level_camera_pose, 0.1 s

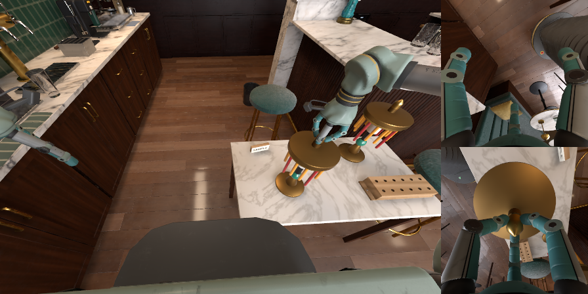R 350 415 393, 0 100 0, 68 0 73, 21, tips 0 -18 146, 17 9 146, -16 9 146. L -416 300 208, 0 100 0, 100 0 6, 142, tips 0 82 147, 71 -41 147, -71 -41 147. Base. Camera 761, 0 76 65, 100 0 0
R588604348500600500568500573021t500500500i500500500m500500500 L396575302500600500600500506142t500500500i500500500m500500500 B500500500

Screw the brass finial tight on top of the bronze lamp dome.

R587604348500600500596500529006t500512495i484490491m514493493
